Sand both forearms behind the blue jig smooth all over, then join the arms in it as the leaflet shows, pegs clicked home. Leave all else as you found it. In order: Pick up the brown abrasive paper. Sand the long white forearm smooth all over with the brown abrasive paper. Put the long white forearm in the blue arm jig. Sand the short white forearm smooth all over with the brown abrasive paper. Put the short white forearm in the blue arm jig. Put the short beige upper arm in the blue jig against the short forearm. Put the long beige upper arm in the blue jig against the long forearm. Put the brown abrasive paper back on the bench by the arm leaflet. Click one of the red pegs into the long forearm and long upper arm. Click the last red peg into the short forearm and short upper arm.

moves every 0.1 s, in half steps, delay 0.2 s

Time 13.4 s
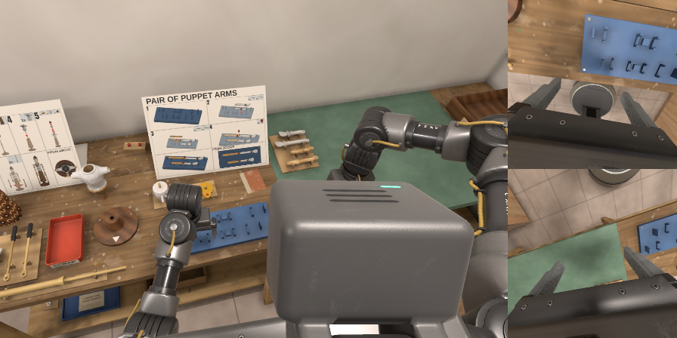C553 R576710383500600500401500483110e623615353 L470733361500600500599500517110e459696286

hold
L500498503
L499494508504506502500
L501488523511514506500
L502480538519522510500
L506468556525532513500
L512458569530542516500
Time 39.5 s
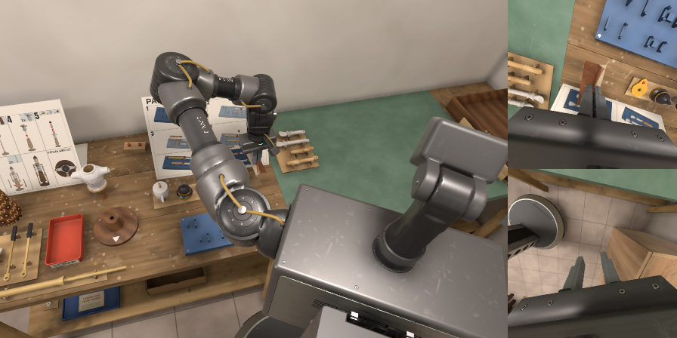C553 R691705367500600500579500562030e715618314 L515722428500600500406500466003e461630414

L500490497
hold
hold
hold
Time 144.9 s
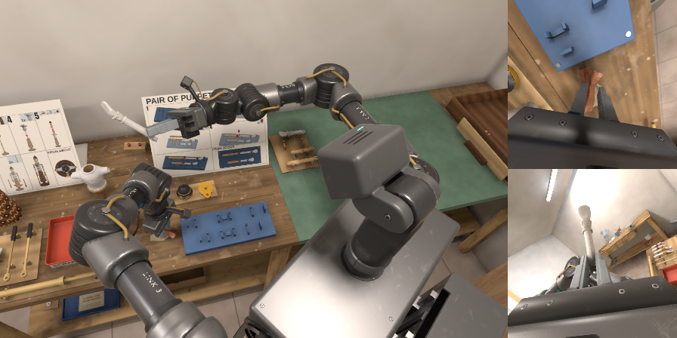C553 R448646384423484439442558558014e564656444 L444757376500600500465500406020e437654325

L500514500
L500506500
hold
hold
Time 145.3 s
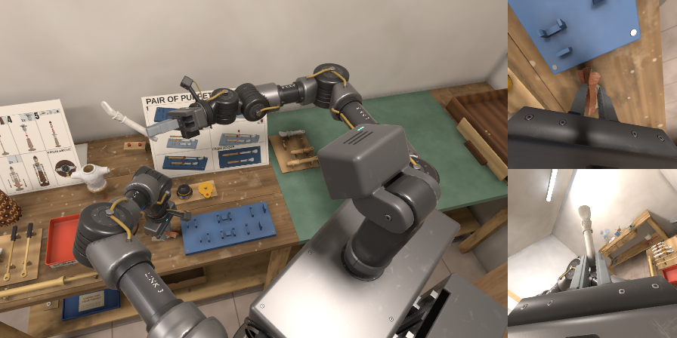C553 R448646384423484439442558558014e564656444 L444759376500600500465501406020e437656325

L500502500
L500506500
L500508500
L500510500
L500510500
hold
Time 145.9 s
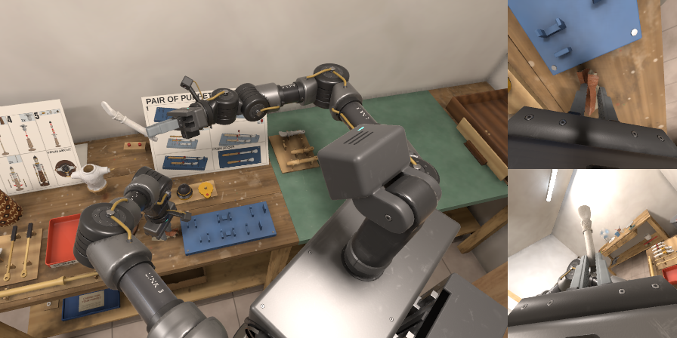C553 R448646384423484439442558558014e564656444 L444760376500600501465501406020e437656325

L500512500
hold
L500512500498500501506
hold
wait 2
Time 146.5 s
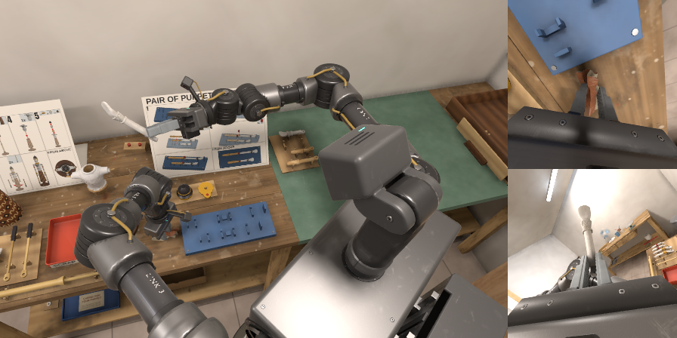C553 R448646384423484439442558558014e564656444 L444760376500600501465500406025e438657325

L502512499499500498507
hold
L501512502500500500506
hold
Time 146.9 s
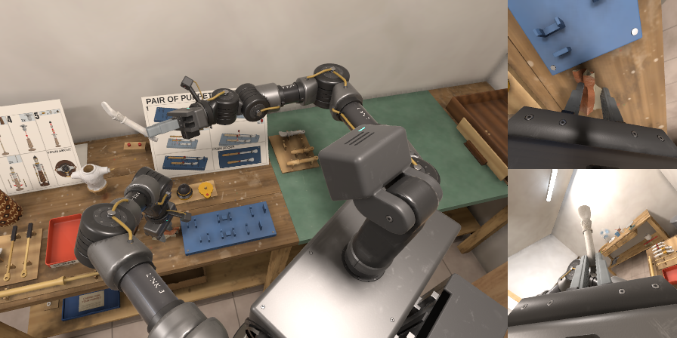C553 R448646384423484438442558558014e564656444 L444760376500600501465501406032e438657325

L502512499498500501507
hold
L502512499499500498504
hold
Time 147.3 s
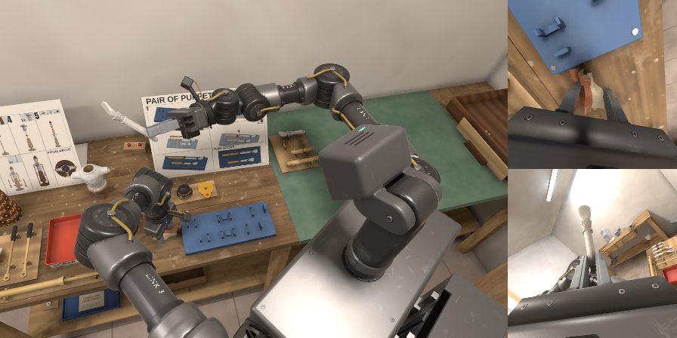C553 R448646384423484439442558558014e564656444 L443760376500600501465501406044e437657325

L501512502
hold
L501514502
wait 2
L501508502
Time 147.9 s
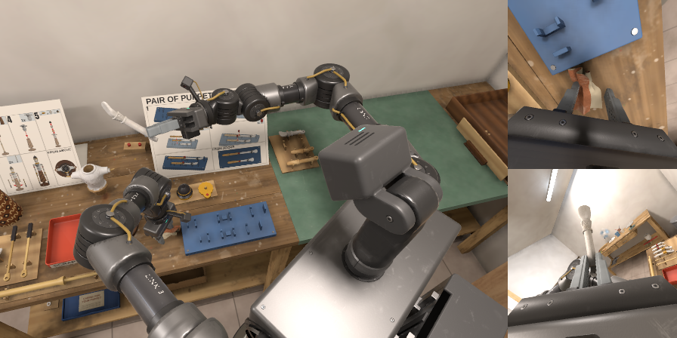C553 R449646383423484438442557558014e564656444 L443760376501600501465501406047e437657325

L503502500
L501488502
L500472500
L495456497498500501500
L492450491
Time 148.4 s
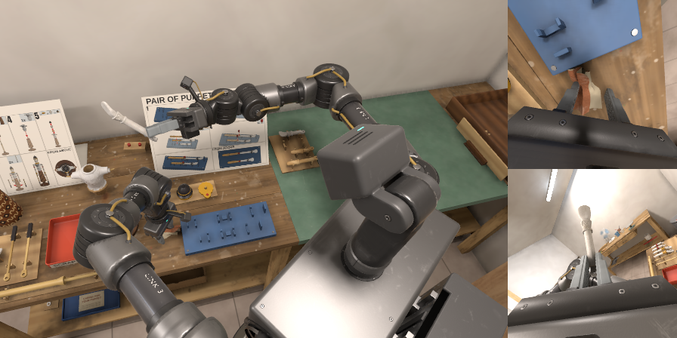C553 R448646384423484439442558558014e564656444 L444759377501600501465501406047e437655325

L489454491498500501500
L489464491
L493480495498500501500
hold
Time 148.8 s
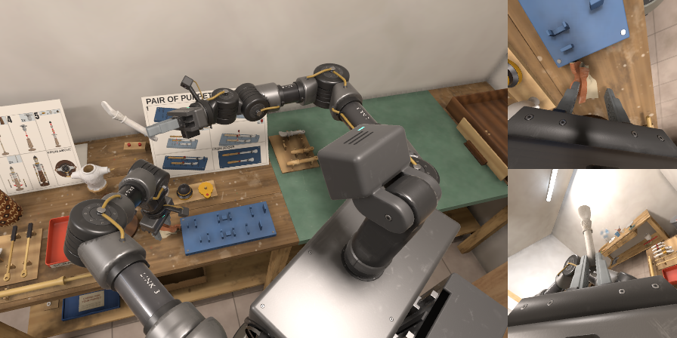C553 R448646384423484439442558558014e564656444 L442750375500600500465500406047e435649323

hold
hold
L497502503500498500486
L495506507
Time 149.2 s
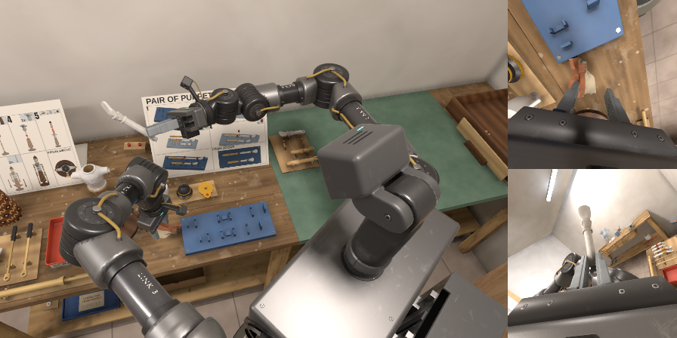C553 R448646384423484439442558558014e564656444 L441748375499600499465499406047e435648323

L492512512
L490518519
L490520519
L490522516502500499500
